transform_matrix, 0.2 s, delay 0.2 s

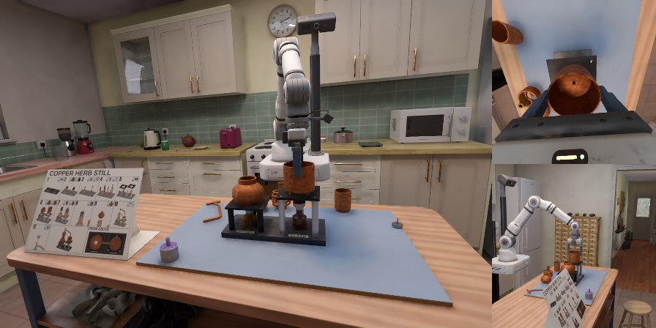R 608 121 226, 0 0 -100, 100 2 0, 93. Base. Camera 1360 196 402, -93 -30 -20, -29 95 -7
matrix: -0.019 1.000 0.000 0.608 1.000 0.019 0.002 0.121 0.002 0.000 -1.000 0.226; gripper: 0.093
base: 0.000 0.000 0.000

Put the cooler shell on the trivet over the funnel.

matrix: -0.019 1.000 0.001 0.608 1.000 0.019 0.001 0.121 0.001 0.001 -1.000 0.219; gripper: 0.087
